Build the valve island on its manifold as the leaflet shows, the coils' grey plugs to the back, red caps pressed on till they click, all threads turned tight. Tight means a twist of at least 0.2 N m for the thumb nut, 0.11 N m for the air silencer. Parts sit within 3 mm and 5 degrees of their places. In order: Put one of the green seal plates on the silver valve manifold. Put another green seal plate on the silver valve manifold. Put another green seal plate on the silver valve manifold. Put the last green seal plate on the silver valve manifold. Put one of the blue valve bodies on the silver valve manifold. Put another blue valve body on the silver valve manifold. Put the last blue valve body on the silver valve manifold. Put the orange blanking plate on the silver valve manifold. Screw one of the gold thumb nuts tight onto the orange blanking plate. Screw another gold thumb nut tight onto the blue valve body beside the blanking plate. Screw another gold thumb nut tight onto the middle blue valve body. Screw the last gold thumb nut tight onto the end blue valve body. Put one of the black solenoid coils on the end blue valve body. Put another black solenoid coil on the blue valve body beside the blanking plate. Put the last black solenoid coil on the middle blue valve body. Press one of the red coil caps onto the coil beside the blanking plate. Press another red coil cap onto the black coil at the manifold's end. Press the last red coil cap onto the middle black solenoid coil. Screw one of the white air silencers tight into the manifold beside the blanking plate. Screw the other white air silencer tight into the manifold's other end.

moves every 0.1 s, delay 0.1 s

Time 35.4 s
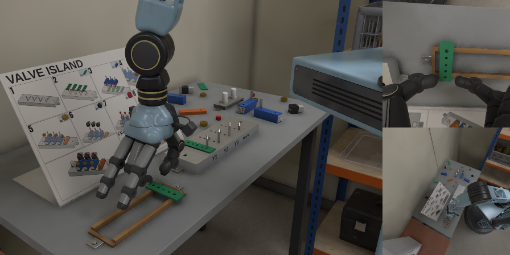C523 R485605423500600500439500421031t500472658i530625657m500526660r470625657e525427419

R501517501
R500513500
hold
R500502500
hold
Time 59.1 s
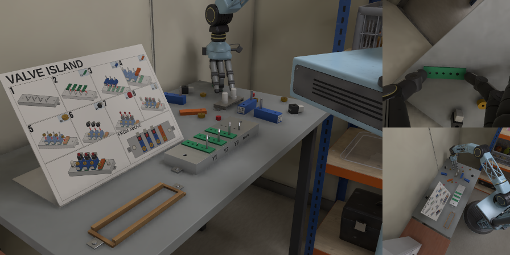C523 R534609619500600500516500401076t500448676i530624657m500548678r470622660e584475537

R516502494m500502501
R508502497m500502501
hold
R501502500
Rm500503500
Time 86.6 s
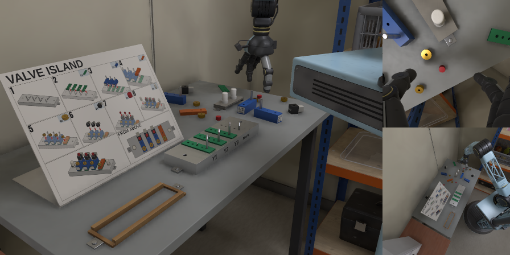C523 R567598590500600500476500597114t500427676i530624657m500565678r470625657e565443512

R491494507500513500500t500508500m500489500
R491495508500514500500t500508500m500489500
R491496509500514500500t500509500m500488498
R490496509500514500500t500509500m500488493
R490496509500514500500t500509500m500488488
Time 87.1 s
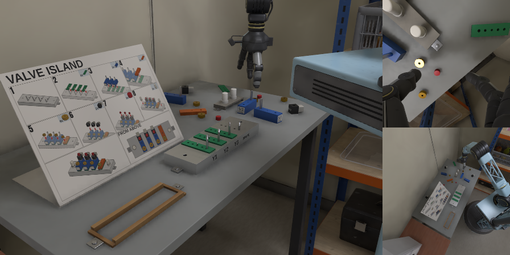C523 R563596594500600500499500600086t500438676i530624657m500547677r470625657e560446511

R490496509500514500500t500509500m500490485
R490497509500514500500t500509500m500490489
R490497509500514500500t500509496m500491494e487509498
R490498509500514500500t500511490m500497498
R489498509500514500500t500511486m500497500
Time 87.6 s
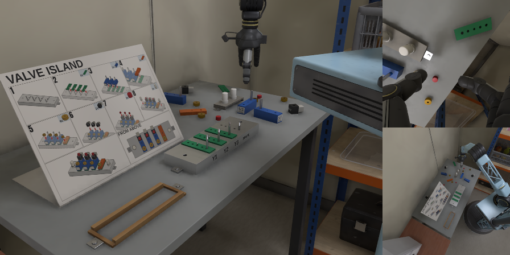C523 R558594599500600499524501597055t500452674i530624657m500530660r470625657e554450510

R490498509501514500500t500511485m500496500
R491498509501514500500t500510490
R490498509500514500500t500508495
R489498509500514500500t500507499
R490499509500514500500t500496504m500496499r500499501
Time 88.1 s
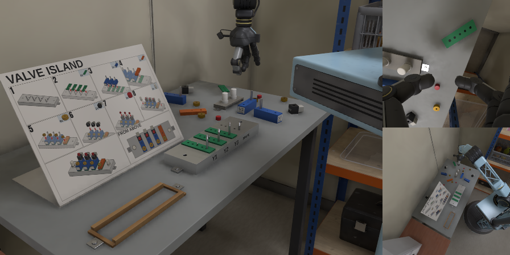C523 R553593603500600500548500588035t500468657i530624657m500526660r470625657e549455510

R490500509500514501500t500504499i500496504m500487494r500494505
R490500509500514501500t500503500i500500499m500501500r500501500
R491501509500514500500i500501499
R490501509500514500500
R489502509500514500500
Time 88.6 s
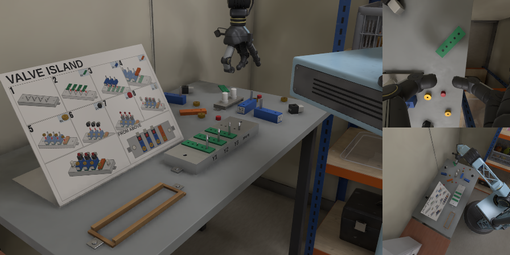C523 R548593608500600499568500573030t500471658i530624657m500524659r470624657e546461511

R490502509501514500500
R491505508500514500500e492515501
R491505508500514500500e492516502
R492507508500514500500e493517503
R491507508501514501500
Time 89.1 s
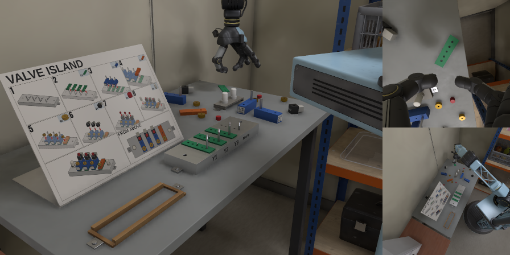C523 R543595612500600499584500554031t500472658i530625657m500526660r470625657e543468512

R492508507501514501500
R493509506500514500500
R495510505500513500500
R496511504500513500500
R497510504500513500500
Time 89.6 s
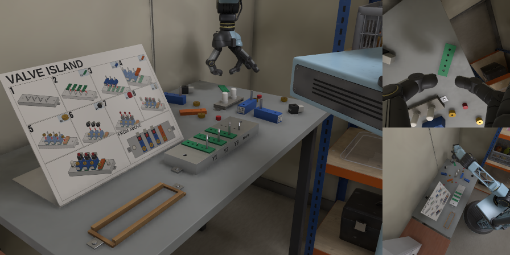C523 R539600615500600500595500532031t500472658i530625657m500526660r470625657e541475514

R497511503500511500500
R497511502501509500500
R498510502501505501500
R499509501
R500510501500501500500
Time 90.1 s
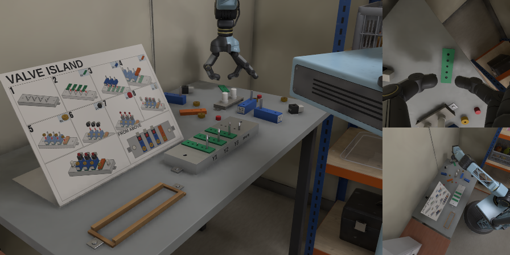C523 R538605617500600500599500517031t500472658i530625657m500526660r470625657e540480515

R499509500
R499507500
hold
hold
hold
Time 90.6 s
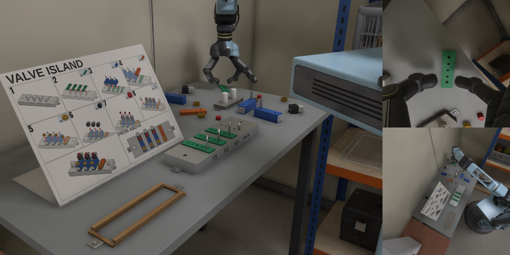C523 R538608617500600500599500517031t500472658i530625657m500526660r470625657e540482516

R502505500
R503510500
R504512500500501500500
R502510500
R502509500
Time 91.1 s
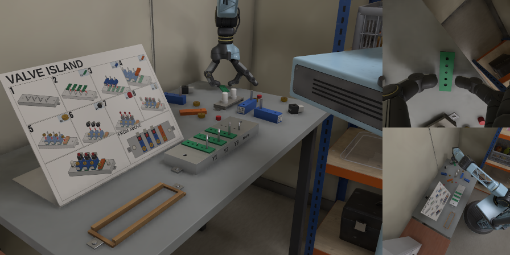C523 R539612617500600500599500516031t500472658i530625657m500526660r470625657e540484517

R501508500
hold
R500501500
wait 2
Rt500503500m500497501
R500499500t500501499i500498501m500498499r500498502
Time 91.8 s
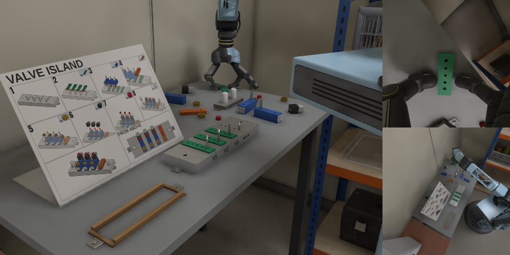C523 R539614617500600500599500516028t500473658i530623658m500524660r470624657e541486517

Rt500501499i500495504m500498499r500495504
Rt500502500i500501499m500498500r500501500
Rt500501500i500500501m500499500r500499501
Ri500498502m500499500r500498502
Rt500499500i500501499m500500501r500501499
Rt500501500i500499500m500499500r500499500
Ri500503497r500503497
Rt500505500m500496500
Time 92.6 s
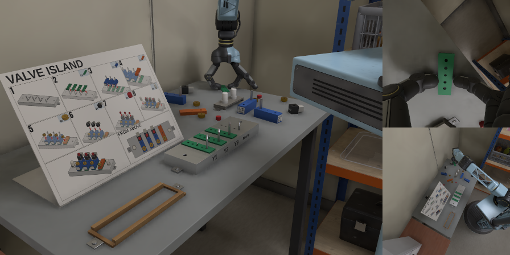C523 R539614617500600500599500516025t500474658i530622659m500523660r470622659e541486517

Rt500505500m500495500
hold
Rt500499500m500499500
Rt500500499i500497503m500498499r500497503
Ri500496504
Rt500501499i500495504m500498499r500495504
